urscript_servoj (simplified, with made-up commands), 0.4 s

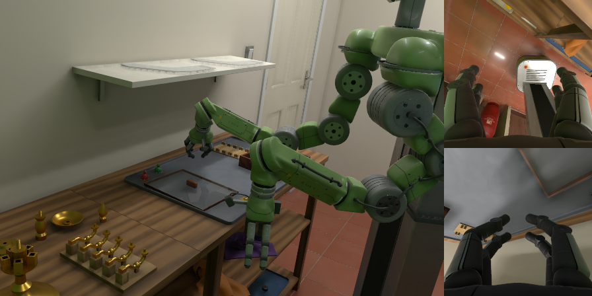R joints 14 10 41 57 114 112 106, 578 -445 83, 11 -52 -85, 95 30 -6, 26, tips 18 -21 146, 18 21 146, -18 21 146, -18 -21 147. L joints 4 -52 83 81 120 148 -154, 363 217 86, 0 0 -100, 0 -100 0, 126, tips 18 74 147, 18 -74 147, -18 -74 147, -18 74 147. Torso joints 715. Base. Camera 470 1127 657, 1 -95 -33, -99 -4 11
right: servoj([0.2432, 0.1679, 0.7226, 0.9900, 1.9962, 1.9633, 1.8454])
right: rq_move(203)
right: set_thumb([0.018, -0.021, 0.146])
right: set_index([0.018, 0.021, 0.146])
right: set_middle([-0.018, 0.021, 0.146])
right: set_ring([-0.018, -0.021, 0.147])
left: servoj([0.0704, -0.9036, 1.4560, 1.4150, 2.0896, 2.5836, -2.6924])
left: rq_move(0)
left: set_thumb([0.018, 0.074, 0.147])
left: set_index([0.018, -0.074, 0.147])
left: set_middle([-0.018, -0.074, 0.147])
left: set_ring([-0.018, 0.074, 0.147])
set_torso([0.715])
set_base([0.000, 0.000, 0.0000])

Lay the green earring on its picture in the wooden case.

right: servoj([0.1958, 0.3587, 0.5765, 0.8910, 2.2232, 1.7009, 1.7837])
set_base([0.000, 0.000, -0.0001])
